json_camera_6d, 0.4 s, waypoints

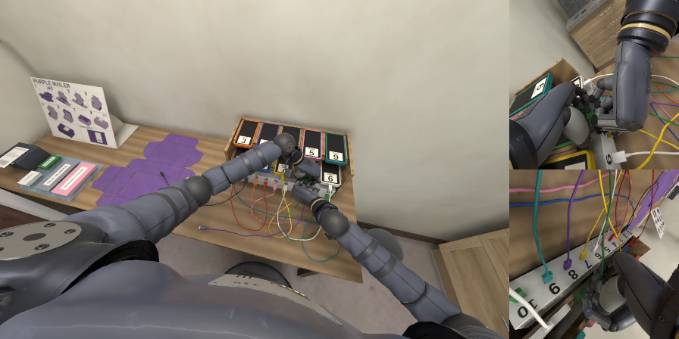R 203 54 676, 34 -59 73, -88 7 47, 0, tips 17 41 104, 20 51 105, 7 44 66, -10 42 57, -21 40 52. L 206 59 681, 5 63 77, -99 -6 11, 2, tips 16 -34 107, 19 -56 109, 7 -45 62, -10 -44 56, -22 -42 51. Base. Head 14 55. Camera 691, 0 -57 -82
{"right": {"position": [0.203, 0.054, 0.676], "rotation": [0.323, 0.806, 0.496, -0.882, 0.067, 0.466], "gripper": 0.000, "thumb": [0.017, 0.041, 0.104], "index": [0.020, 0.051, 0.105], "middle": [0.007, 0.044, 0.066], "ring": [-0.010, 0.042, 0.057], "little": [-0.021, 0.040, 0.052]}, "left": {"position": [0.206, 0.059, 0.681], "rotation": [-0.116, 0.771, -0.626, -0.992, -0.061, 0.109], "gripper": 0.002, "thumb": [0.016, -0.034, 0.107], "index": [0.019, -0.056, 0.109], "middle": [0.007, -0.045, 0.062], "ring": [-0.010, -0.044, 0.056], "little": [-0.022, -0.042, 0.051]}, "base": [0.000, 0.000, 0.000], "head": [0.241, 0.960]}

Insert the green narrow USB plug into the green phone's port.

{"right": {"position": [0.202, 0.058, 0.671], "rotation": [0.322, 0.806, 0.496, -0.882, 0.064, 0.467], "gripper": 0.034, "thumb": [0.016, 0.014, 0.107], "index": [0.016, 0.082, 0.107], "middle": [0.006, 0.044, 0.074], "ring": [-0.010, 0.041, 0.063], "little": [-0.021, 0.039, 0.059]}, "left": {"position": [0.207, 0.059, 0.682], "rotation": [-0.112, 0.772, -0.626, -0.993, -0.058, 0.106], "gripper": 0.000, "thumb": [0.022, -0.055, 0.093], "index": [0.023, -0.035, 0.092], "middle": [0.007, -0.045, 0.062], "ring": [-0.010, -0.044, 0.056], "little": [-0.022, -0.042, 0.050]}, "base": [0.000, 0.000, 0.000], "head": [0.243, 0.959]}
